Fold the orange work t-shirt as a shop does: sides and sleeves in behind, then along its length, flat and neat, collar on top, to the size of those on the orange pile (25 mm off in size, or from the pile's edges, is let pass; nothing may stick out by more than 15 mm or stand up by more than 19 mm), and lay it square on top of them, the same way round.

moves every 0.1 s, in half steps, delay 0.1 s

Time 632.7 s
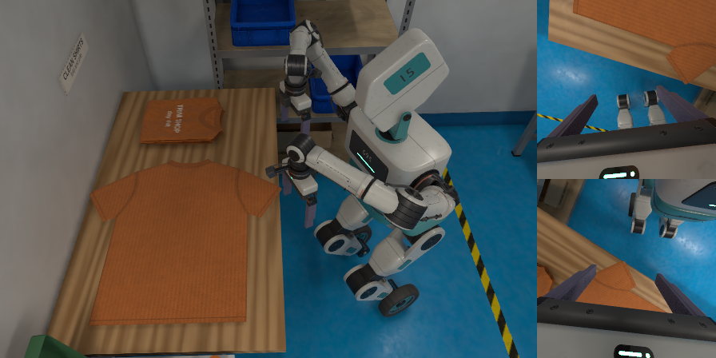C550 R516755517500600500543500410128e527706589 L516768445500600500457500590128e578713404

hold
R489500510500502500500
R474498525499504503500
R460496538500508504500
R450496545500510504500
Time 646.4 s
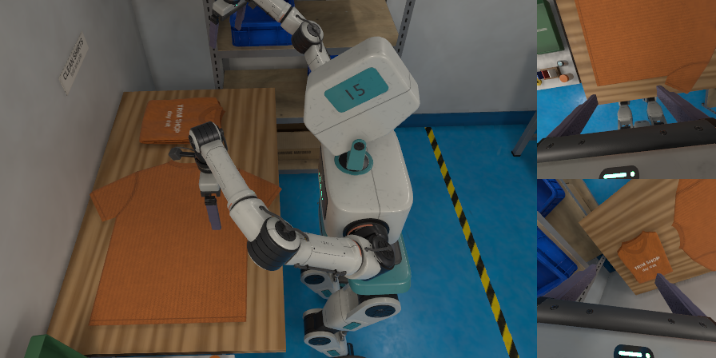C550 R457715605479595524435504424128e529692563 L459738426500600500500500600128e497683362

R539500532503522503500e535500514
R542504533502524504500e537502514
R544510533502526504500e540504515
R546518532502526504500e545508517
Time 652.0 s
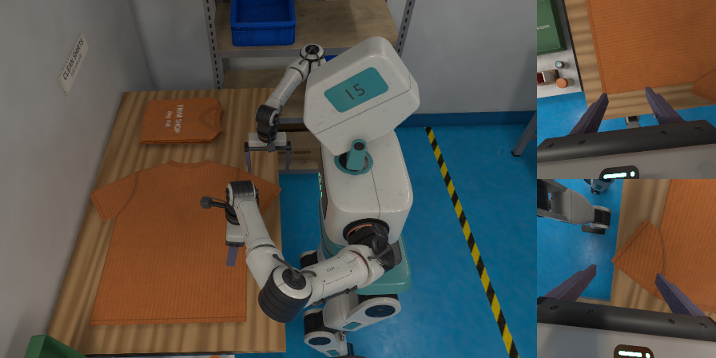C550 R493799512500600500400500499128e533721575 L467771409481598500500500600081e503692338

L520582458499500512490
L520578458499500512500
L519574460499500512492
L516568464501500511500e510534473
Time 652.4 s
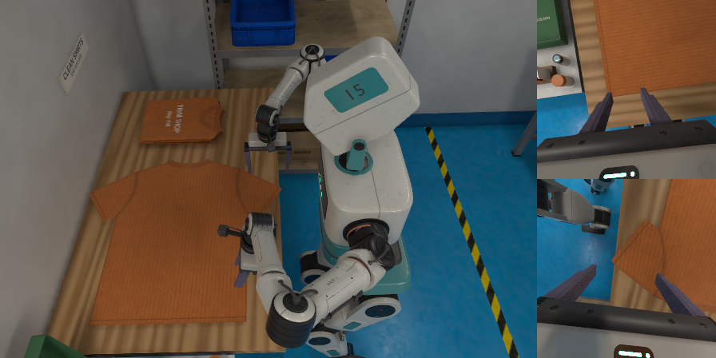C550 R493799512500600500400500499128e533721575 L471790399472596500499500600060e505701330

L513562467501500511494e509544472
L513552470500500509500e511560471
L511542475499500507500e512556473
L505524487e507534486
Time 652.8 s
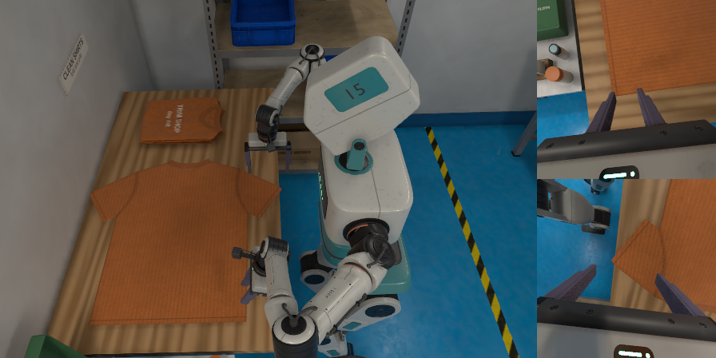C550 R493799512500600500400500499128e533721575 L474804391464593500499499600046e508712323

Le501512497
hold
hold
R500512500500500500473 L497508499
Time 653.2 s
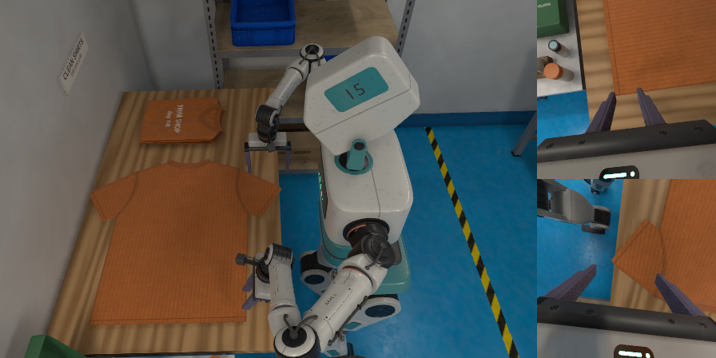C550 R493799512500600500400500499128e533721575 L475807390463593500499500600046e509716321

R499526498500500500460 L493518499e495518503
R497536499500500500460 L489524501e492522502
R497542499500500500460 L488528499
R497546497501500502460 L488532499
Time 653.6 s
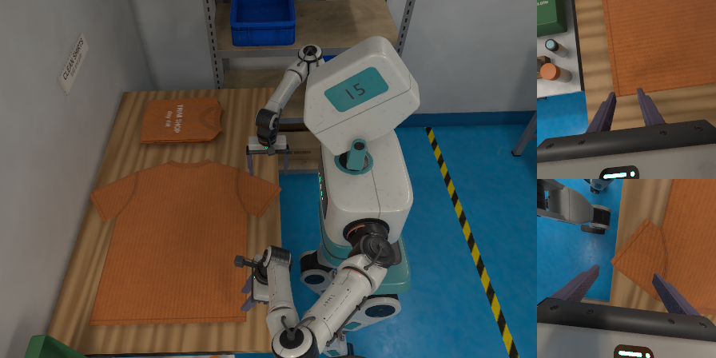C550 R493805512500600500400500499094e531722574 L473811390463593500499500600046e507720321

R498550496501500502460e485520496 L486534498498500501500e489528505
R498550496500500500479e488526497 L487534500e493538499
R497548499 L487532500
R496546500 L486530498
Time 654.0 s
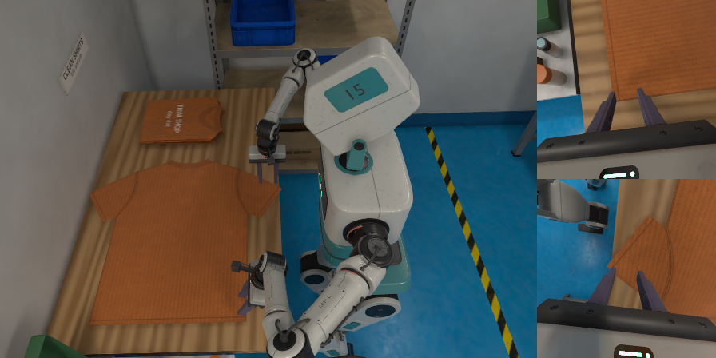C550 R492815511500600500400500499046e528726573 L471818389463593499499501600046e505725322

R497544499 L488528499
R497536499 L489524501
R499528498e495520498 L493520499e495506503
R499516498 L496512500e495504504
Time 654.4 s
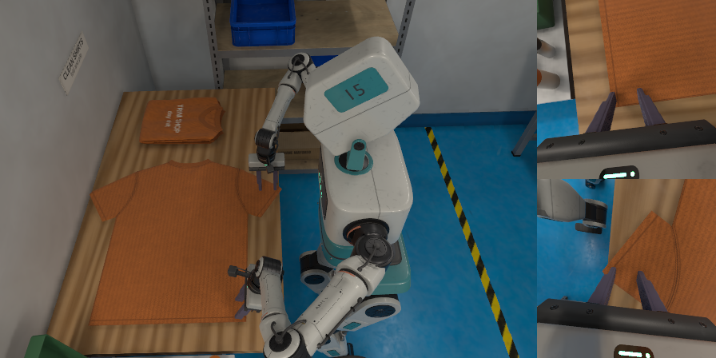C550 R492825511500600500400500499046e524729572 L468824389463593499499501600046e504729323

R500506500 L498502501
hold
hold
L500500500
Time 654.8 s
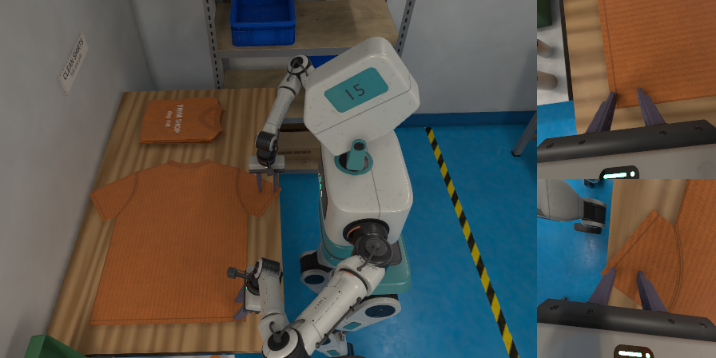C550 R492827511500600500400500499046e524730572 L467826389463593499499501600046e503729324

R500502500 L500502500
R500504500 L500506500
R500506500 L500508500
R500506500 L500506500
R500506500 L500508500
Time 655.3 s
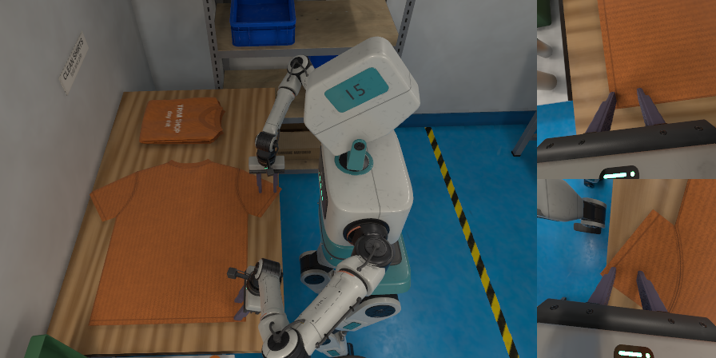C550 R492827511500600500400500499046e524731572 L467826389462593499499501600046e503730324

R500506500500500500494 L500508500500500500494
R498506501 L501506502
R496504500500500500490 L500506504502500499490
R494504501 L501506506
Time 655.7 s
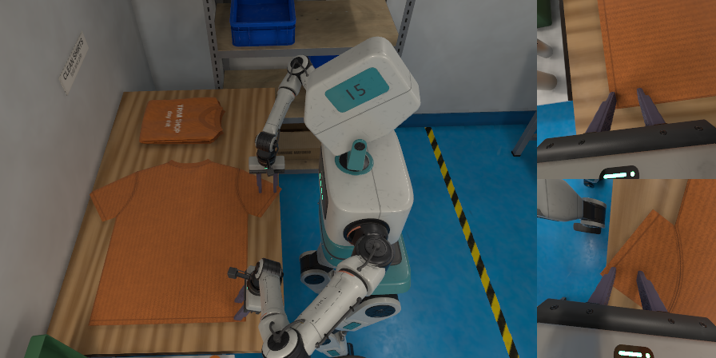C550 R491827511500600500400500499046e524731572 L467826389462592499499501600046e503730324

R494506501500500500490 L501506506499500498490
R494504501 L501506506499500498493
R494504501500500500493 L501506506502500499490
R494506501 L501506506
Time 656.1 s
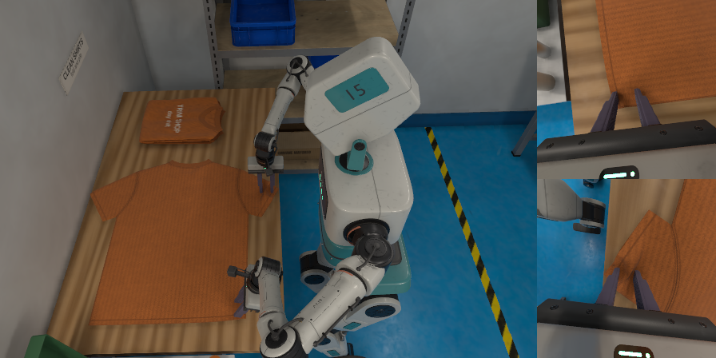C550 R490827511500600500400500499024e523731572 L467826390462593499499501600036e502730325

R494506501500500500496 L501506506500500500490
R492504502 L501504506499500498492
R492504502500500500494 L502504508501500497490
R492506502 L501504506502500499496
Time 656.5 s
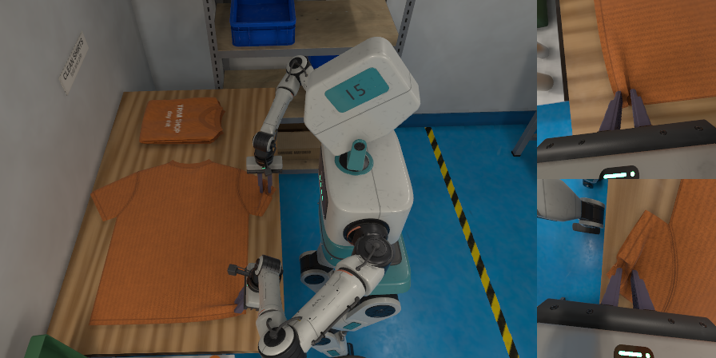C550 R489827511500600500400500499015e523731571 L467826392462593499499501600016e501730326

R494506501500500500495 L501504506500500500493
R494504501 L501506506
R494504501500500500497 L501506506502500499497
R492506502 L501506506
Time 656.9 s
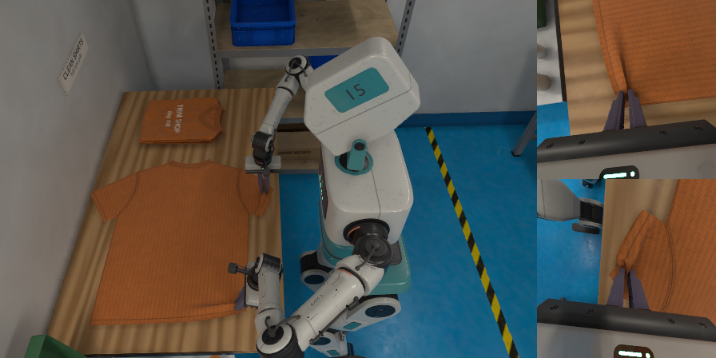C550 R488827511500600500400500498005e522730571 L467826393462592499499501600004e500730327

R494506501 L501506506
R492506502 L501506506
R492506502 L501506506
hold
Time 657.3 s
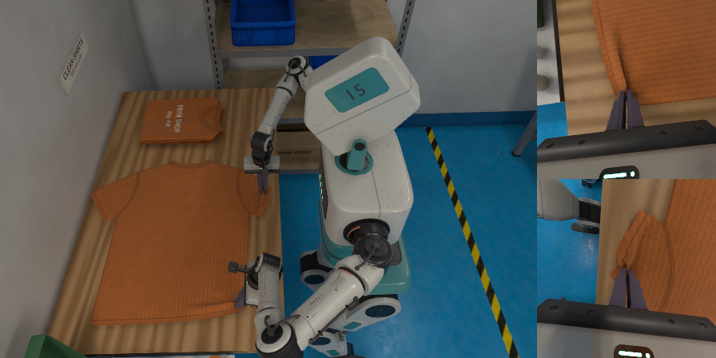C550 R487827511500600500400500498005e522730571 L467826394462592499499500600004e500731327

L501508502
R498504501
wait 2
R496496502 L501502502500500496500
R496486500502502499500 L501498502
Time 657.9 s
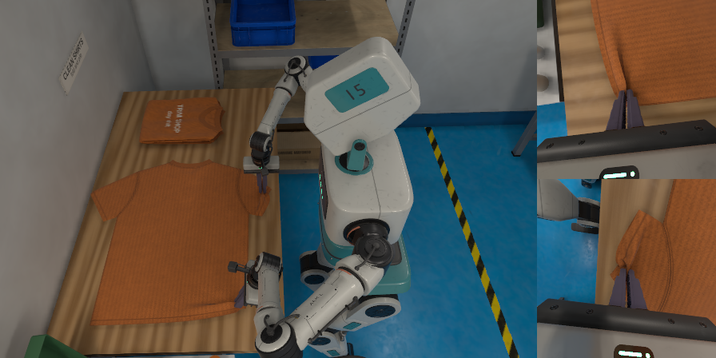C550 R487827511500600500400500498005e521730571 L467826394462593499499500600004e499731328

R493474499 L498492501502498495500
R491462500 L496484500501498493500
R487452501 L493478499501500493500
R482446499 L491474500501500493500
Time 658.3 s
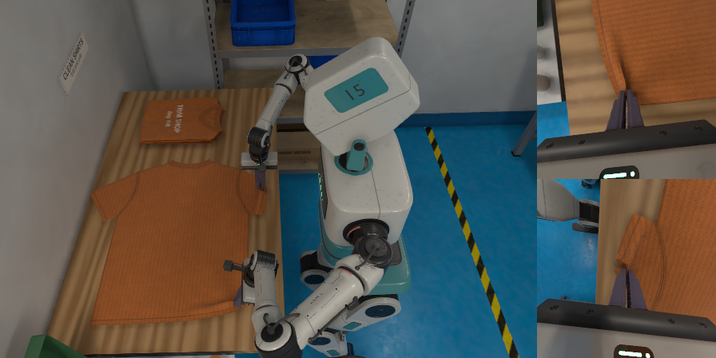C550 R485820511500600500400500499005e522729571 L467824394467594499498500600004e499729328

R472442497501500502500 L487472500500500491500
R466440498 L485474500499500489500
R460442499 L482474499499500489500
R453444500e481472487 L479474499499500489500
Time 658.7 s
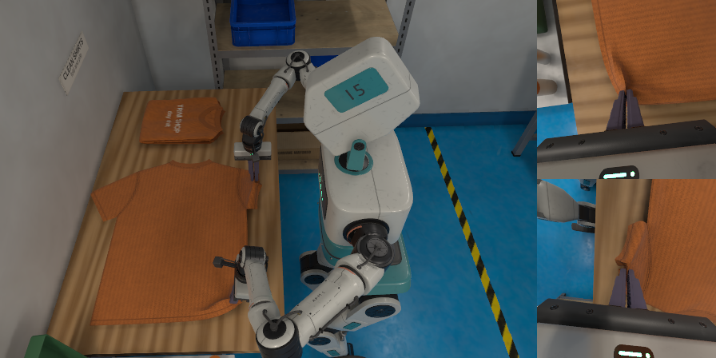C550 R478807511499600501400499499005e522725571 L464818394474596499498500600004e500724328

R448448498 L478478499499500489500
R442452498501500502500 L474480501499500489500
R438458500499500503500 L473482499501500488500
R437466498 L473484499501500488500
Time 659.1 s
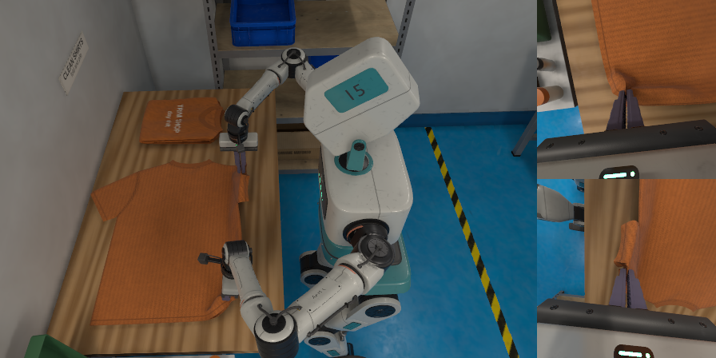C550 R466796511499600501400499499005e516720567 L458813394482598499498500600004e498721330

R435472497501500502500 L471486500500500491500
R433478498 L471490498500500491500
R434486500499500503500 L471494498499500489500
R437492498500500504500e469490472 L471496500499500489500
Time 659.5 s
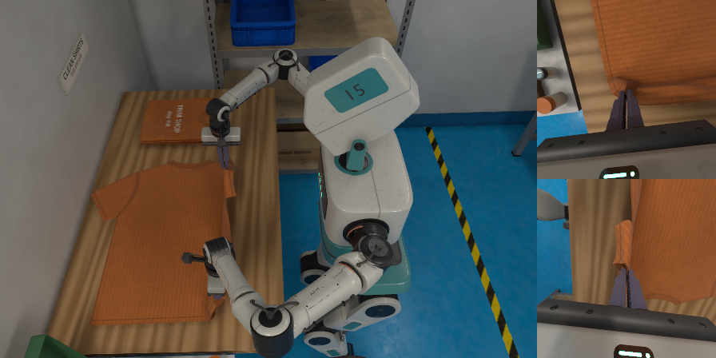C550 R452790510498600501400498499005e509717562 L452810394490600500498500600004e496720332

R444496497 L475500498500500491500
R453498498 L481502498501500493500
R473502499 L488500499
hold
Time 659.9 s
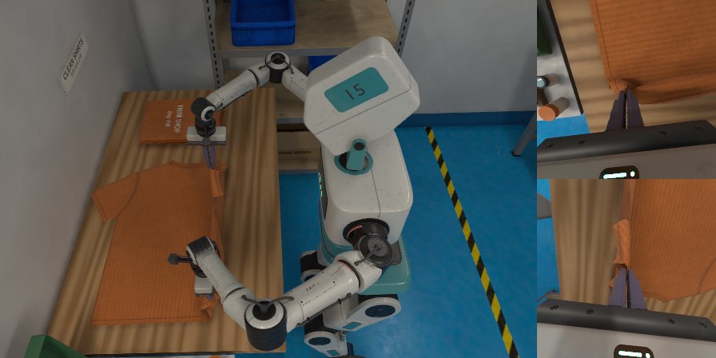C550 R440789510497600501400497499005e502716556 L447810394497600500498500600004e493721336

R501500502499500503500
hold
hold
hold
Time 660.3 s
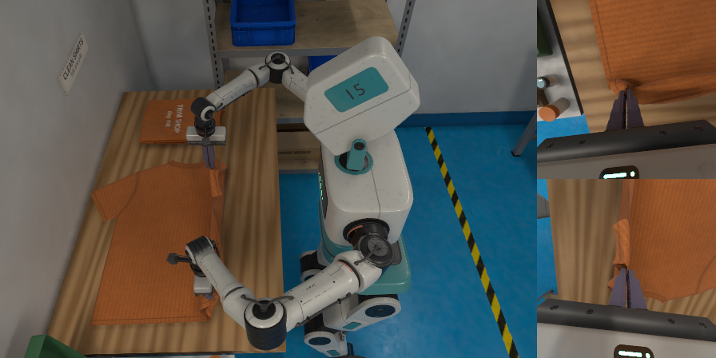C550 R440789510496600500400496499005e502716556 L447809394497600500498500600004e493721337

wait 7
R502500499 L503500501 B501500500
R506500499 L507500501 B503500500
R512500501 L513500500 B506500500
R518500501 L518502501 B509500500
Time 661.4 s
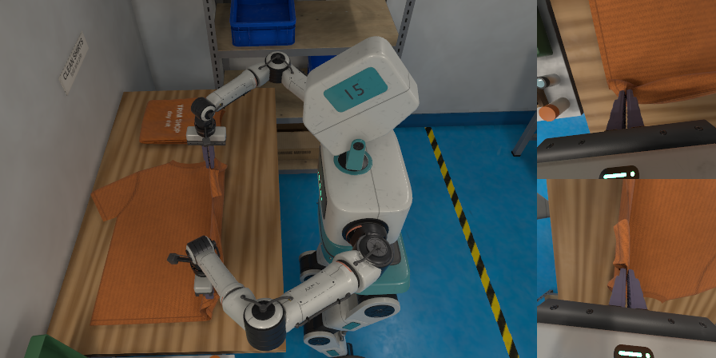C550 R440789510496600500400496500005e502716556 L447809394497600500498500600004e492721336

R522500501 L522500499 B511500500
R524500500 L524500500e507492492 B513500500
R527500501 L527500501e507492492 B514500500
R527500501 L529502500e507494492 B514500500
